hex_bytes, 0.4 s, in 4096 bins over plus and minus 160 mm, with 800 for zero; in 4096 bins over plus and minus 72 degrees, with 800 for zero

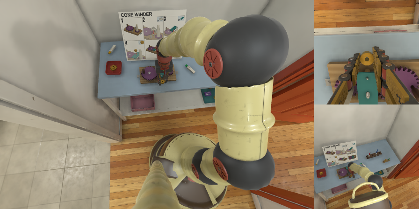R 38 717 441, 0 100 0, -99 0 -12, 25. Camera 786, 0 93 36, 100 0 0

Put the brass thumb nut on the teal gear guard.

7F77FD7DF800800800FFF
